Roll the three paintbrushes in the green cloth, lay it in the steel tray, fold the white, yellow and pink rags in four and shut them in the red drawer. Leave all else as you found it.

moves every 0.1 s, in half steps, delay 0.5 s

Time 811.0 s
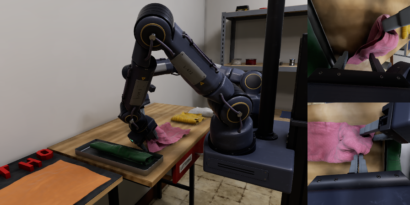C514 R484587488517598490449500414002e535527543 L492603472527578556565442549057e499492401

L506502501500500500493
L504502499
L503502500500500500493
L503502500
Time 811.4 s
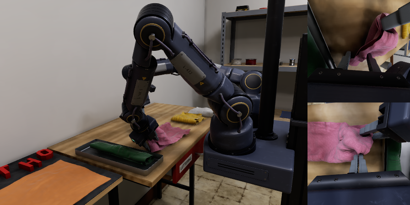C514 R484587488517598490449500414002e535527543 L493603473527579555565442549038e499492402

L503502500500500500493
hold
L503500500500500500497
L503498500500500500493
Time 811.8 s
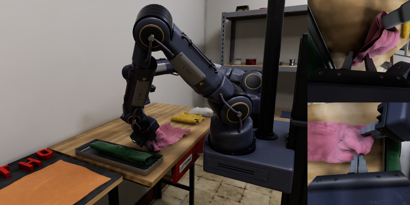C514 R484587488517598490449500414002e535527543 L494604473528579555565442549024e498493402

hold
L503498500500500500497
hold
L503500500498500501497
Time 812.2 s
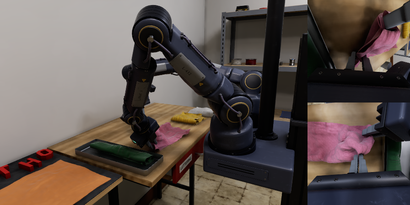C514 R484587488517598490449500414002e535527543 L494605473528578555565442549014e498493402

hold
hold
L503498500501500502504
hold
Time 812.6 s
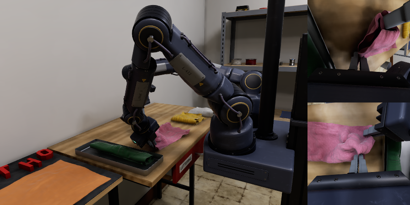C514 R484587488517598490449500414002e535527543 L494605473528578556565442549005e498493402

L500498500500500500500
L500498500
hold
hold
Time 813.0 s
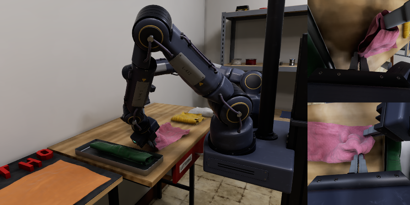C514 R484587488517598490449500414002e535527543 L494605473527579555565443549004e498493402

R502498503 L512484506494494505500
R502498506501500502500 L518472511489488508500
R503496510 L521466515485488511500
R503496510 L521466515485488511500
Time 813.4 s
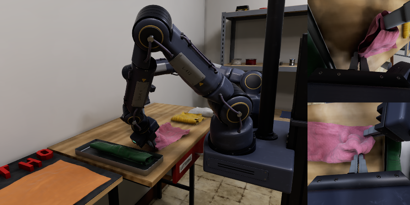C514 R484587488517598490449500414002e535527543 L494605473527579555565442549005e498493402

R504496512501500502500 L522466516485488511500
R508494514e508500514 L523468518484488509500
R509492516500500503500e509502519 L523468521484488509500
R510490520 L523466521484488509500
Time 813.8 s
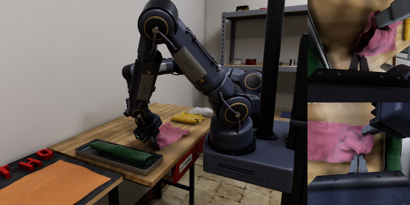C514 R484587489516598491449500414002e536526543 L497601475521583552564448556005e502488404

R512488523500500503500 L524464522483490507500
R513486525500500503500 L525466524483490507500
R516486528 L526468526481488509500
R517486530500500503500 L526472528481488509500
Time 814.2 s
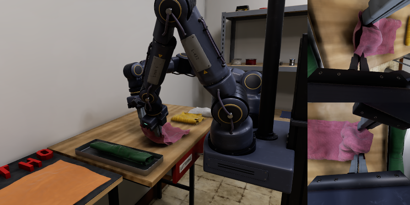C514 R485586492515599491449500414002e537526547 L501593479509590542562461568005e516476414

R517488527498500504500 L523476528484490509500
R516488528 L523478528486492508500
R517490527497500502500 L523480528486494505500
R517492527496500505500 L523484528486494505500
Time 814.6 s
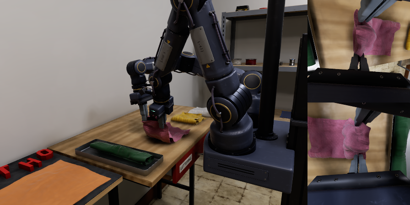C514 R487584498513599491449499414002e541524552 L506586484501595531558474577004e527470419

R518494529e526500533 L523488528485494506500
R518494529497500502500e525504531 L523492528485494506500
R521500532495500504500e529506536 L524500532485498506500
R523508535494500505500 L528508534486500505500
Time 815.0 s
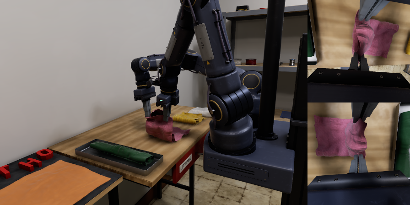C514 R490582503511599490449497414002e544522557 L510582489494598521555485583004e531469424

R524516537494502505500 L529516536488500507500
R526520536494502505500 L529520536488500507500
R525522534494500505500 L528524534488500507500
R524524532494500505500 L526526533488500507500
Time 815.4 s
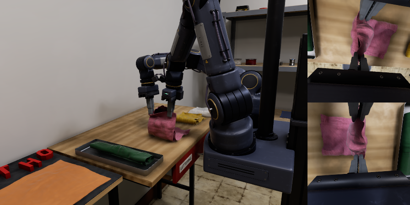C514 R495581510508599486449492414002e552522566 L515580496489599508552499586004e535468436

R522526531495500504500 L522526531489500505500
R521524529495500504500 L521526529491500504500
R517526527494500505500e534526530 L519528526494500505500
R518528524494500505500 L519530523495500504500
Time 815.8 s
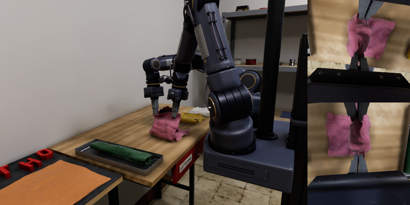C514 R499584517505598482449487415002e558523572 L520584503485599500551508585004e537470447

R517530523494500505500 L518532521495500504500
R514528519495500504500 L514532519495500504500
R510518510497500502500 L508520511497500502500
L504506502
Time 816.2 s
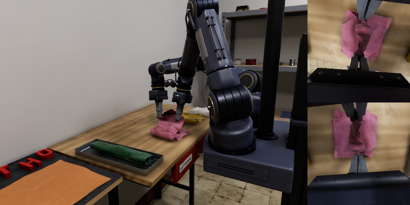C514 R504590524503597477449482416002e566526579 L525590510481598491551517584004e541474461

R500498497
hold
hold
hold
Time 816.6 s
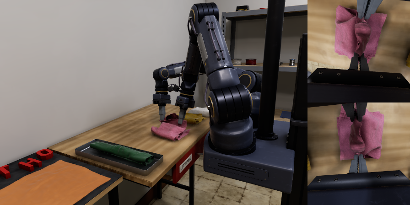C514 R507596529500596473450476417002e573531585 L528597515478597488550522584004e545479471

L499498496
R498500497
L499498496
hold
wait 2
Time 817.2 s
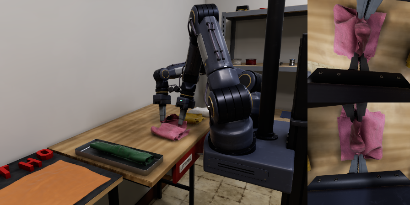C514 R507597529500596473450476417002e574532585 L528597516478597488550522584004e545480473

R505508506498500501500 L506510508497500502500
R509520516497500502500 L513522518494500505500
R513524521495500504500 L515526521492500506500
R510520517 L513522518492500506500
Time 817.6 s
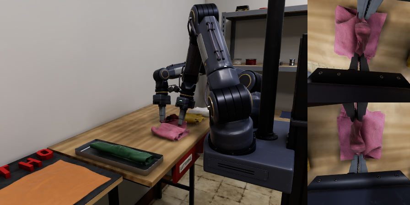C514 R507597529500596472450476417002e574532585 L528597515478597488550522584004e545480472

R507516512497500502500 L509518513492500503500
R504516509 L508516507492500503500
R503514508 L506514505495500504500
R504512505500500503500 L505510504495500504500
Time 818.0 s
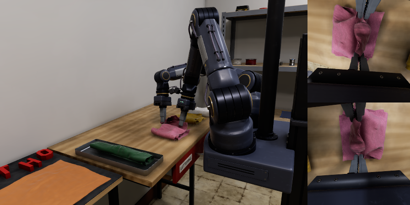C514 R508600531499596471450474417002e576533586 L529600518476596484550526583004e546482476

R502506503 L503506500
hold
hold
hold
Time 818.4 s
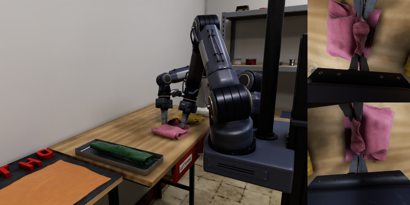C514 R510604535498595469451472418002e579537589 L531605521473594479549533581004e550489484

R504498505500500500518e504506502 L507496502500500500518
R507496510500500500520e511504505 L510494507500500500522
R506496508e507502502 L509496506
Re504502502
hold
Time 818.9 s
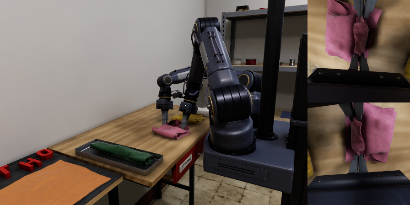C514 R510605535497595468451471418002e581537589 L532606522472593477548534581004e551490485

hold
hold
hold
R503494500 L508498511503500500500
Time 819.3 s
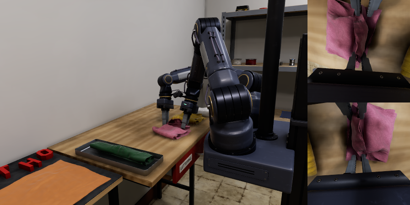C514 R511604537497595468451471418022e582538590 L533605523472593477548534581022e551490486

R505490504 L517496523504500499500
R508484507 L521494522503500498500
R507478510 L519492516505500496500
R508470511504502499500 L516478508510500493500
R509462513507502500500 L514462505512498489500
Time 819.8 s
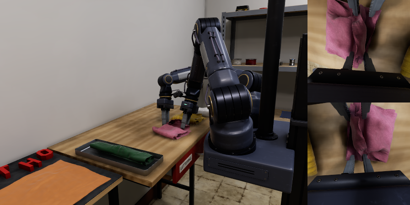C514 R511604537497595468451471418022e582538590 L533605523472593477548534581026e551490486

R509456513507502500500 L512452499512498486500
R512456516507504500500 L510450497513500488500
R516464518507512500500e524472499 L507458492512500489500
R518470521506524498503e530474500 L502468489510500490504
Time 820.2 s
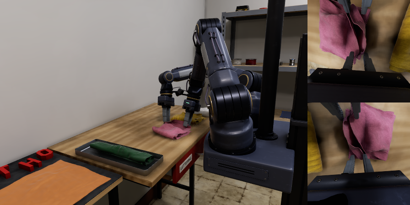C514 R512601539497595468451471418022e584536590 L537604528474595481549530582026e553491487

R519476523504530499500e534474500 L497474482510500493500
R523478521504530499500e539472499 L494476475510500493506
R527478520504530499500e540472498 L489478468510500493500
R529478523503530498504 L483478460510500493500
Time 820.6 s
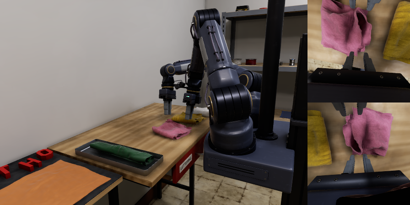C514 R515592543496596474448475418022e588529590 L540594528483598490551517584026e549484478

R533482525503530498500 L479480454510500493500
R535484524504530499500 L475482449510498493504
R537484527504530499500 L470484442510500493500
R540486528504530499500 L467486435510500493500
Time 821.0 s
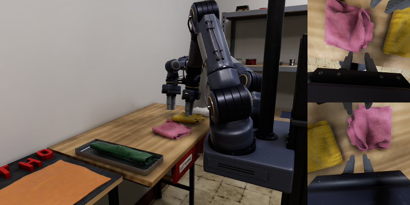C514 R519587548491597479432478430025e595523590 L539588524489599497552508585032e544478469

R543488528503530498500 L462488428510500493500
R546490529503530498504e553474484 L460490425508500494504
R548494532504530499500e556476481 L454494420507500492500
R550496531504528499500e553476478 L454496420507500492500
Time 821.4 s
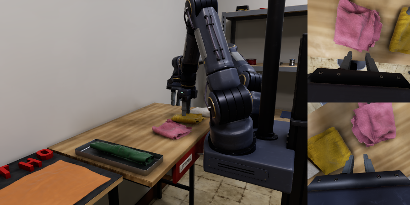C514 R526583554488598484417481447026e606516588 L534584514495600505551499586036e539473456

R530496518503516498500 L472498448505500496500
hold
hold
hold
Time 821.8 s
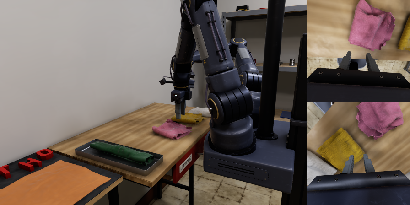C514 R536581561485598489407483468026e618509585 L525582499500599512551490585040e533469439

hold
hold
hold
hold
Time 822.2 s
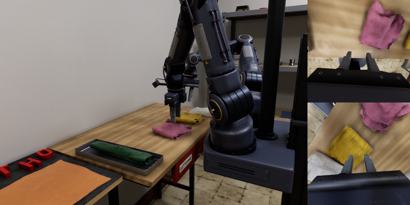C514 R541581565486599493404484477030e625505582 L520582490503599515551486585040e531469428

B494497500
B484493500
B473488500
B463483500
B455479500
B448476500
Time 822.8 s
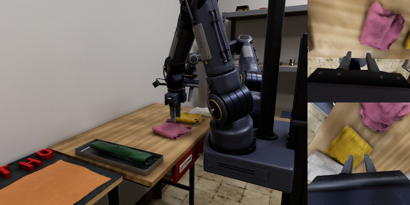C514 R541580565486599493404484477030e625505582 L520582490503599514551486585040e531469428

B443475500
B441474500
B442474500
B444474500
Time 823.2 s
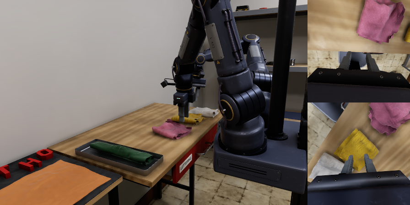C514 R553580563486599493404485477030e637505580 L531582489503599515551486585040e543469426

B449477500
B456480500
B465484500
B474488500
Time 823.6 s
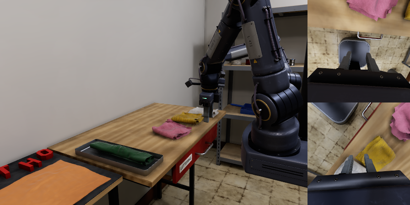C514 R579580559486599493404484477030e662505576 L558582485502599515551486585040e568469422

B485494500
L496500498
hold
hold
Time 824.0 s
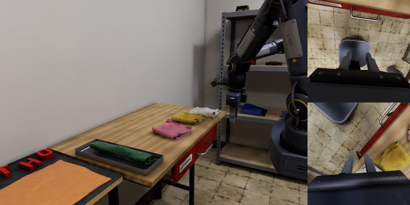C514 R606580556486599493404484477030e691505572 L584582481502599514551486585040e597469419

hold
hold
hold
hold
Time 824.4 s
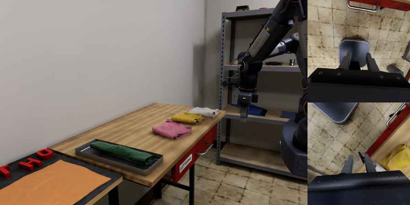C514 R611580555486599493404484477030e695505572 L590582480502599515551486585040e601469418

R488508477502508503500 L467496489504502499500
R474518457502516506500 L436494480508502497500
R468522449503520508500 L422494475509502496500
R469522451503520508500 L423496477510504497503
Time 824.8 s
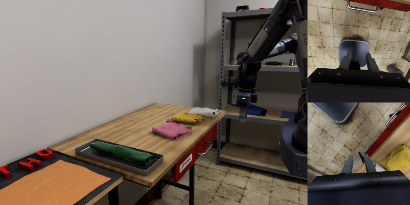C514 R611581555486599493404484477030e695505572 L590582480502599514551486585040e601469418

R470520452503520508500e451496501 L427496481509504499500
R469522454503520508500e444498501 L428496483508504497500
R470524455503520508500e440498499 L429498488508504497500
R471524457503520508500e439502498 L431498491509502499503
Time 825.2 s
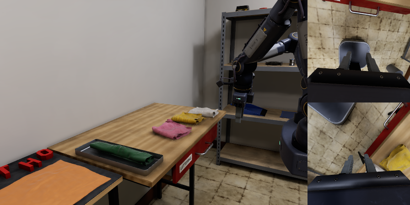C514 R608583550483598494403482482030e691504572 L583581479504598517552483584040e599469415

R469524458503520508500e435506496 L433498497509502499500
R470522460503520508497e434508494 L437498502510504497500
R470524460503520508500e430512492 L440498509510504497500
R472524461503520508500e429514490 L445500513508502497500
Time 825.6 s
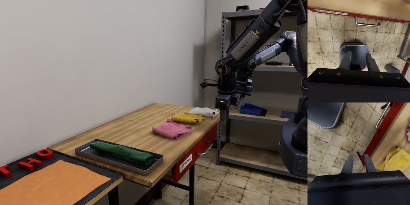C514 R601588540477597500403477497030e681503572 L566581475507597524553476581041e594471412

R470526462503518508500e429520490 L447500519509502496500
R472524466503514508500e434524491 L449502522511504495500
R471526464501512509500 L449504522511504495500
R471526467501512509500 L448506523511504495500
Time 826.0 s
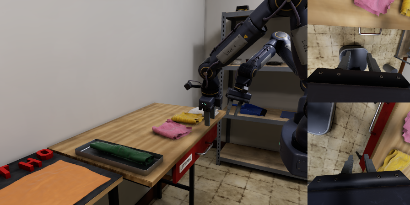C514 R594593531472596506405472511030e666503571 L551580474510595530555469578044e587475412

R469526468500512507500 L449510525510504493500
R470526470500512507500 L451512524510504493503
R469526471501512509500 L452512525511504495500
R469528471503512508500 L449514525509502496500
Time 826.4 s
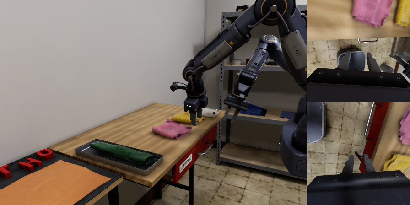C514 R588599523468594512408466522027e651508569 L539581478514592536555462574044e578480415

R468528474503512508500 L448516528509502496500
R468528474501512509500e451542477 L450518529511504495500
R468530474501512509500 L451520528510504493500
R470530475500512507500 L451520528510504493500
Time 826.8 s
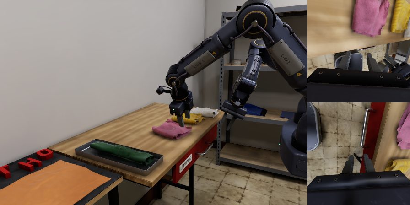C514 R581605516464592516413461530027e638514565 L527583483520588543555454569044e568488418

R469528478500512507500 L450522529511504495500
R471526481501512509500 L454522526509502496500
R483516487 L475512516506502498500
hold
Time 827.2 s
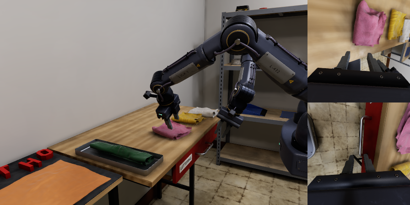C514 R572613510460589521419455538027e623523558 L514587490526583549555445563047e556503423

L503496500
L503496500500498500500
hold
hold
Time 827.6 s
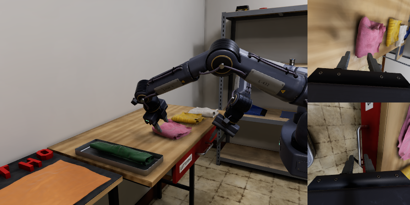C514 R566618505458587525425451544027e617529553 L505592495531579553554439558047e550515428

hold
hold
R503498500 L503498500
L502498503
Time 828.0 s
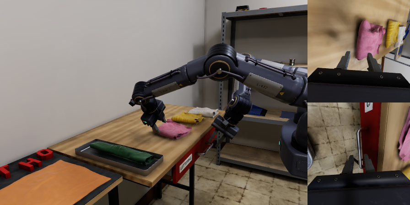C514 R565619505457587526426450544027e616529552 L504592496531578554554438558047e549517428

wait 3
R492520506
R482540513
R479544515e492538503
R484536512e494532502
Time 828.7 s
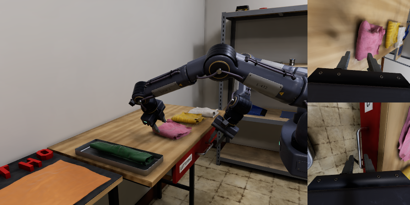C514 R565619505457587526426450544027e616529552 L504592496531578554554438558047e549517428

R490524507e497524502
R494514505e498514501
R497506502
hold
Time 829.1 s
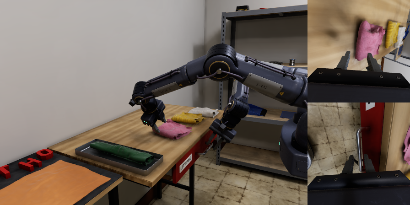C514 R563625507457587526426450544027e615532552 L504592496531578554554438558047e549517428

hold
R503498500500500500473
hold
hold
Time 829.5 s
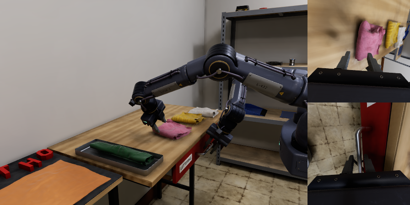C514 R560630508457587526426450544027e614538553 L504592496531578554554438558047e549517428

hold
hold
hold
hold
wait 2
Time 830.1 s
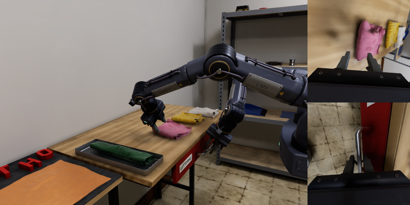C514 R560630508457587526426450544017e614537553 L504592496531578554554438558047e549517428

hold
R509502496
R514502492
R519502489
R525502487
R525502487
hold
R516502491
hold
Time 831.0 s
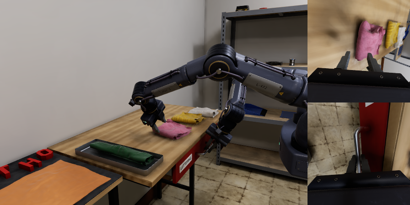C514 R560630509457586526426449544012e614537553 L503592496531578554553438558047e549517428

R517502490
R521502487
R525502487496500495500
R527502486
R525502487
R522502489
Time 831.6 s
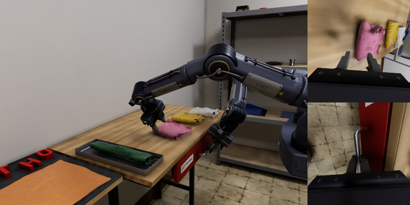C514 R561630508456586527427449544012e614537552 L503592496531578554554438558047e549517428

hold
hold
hold
R531502482496500491500
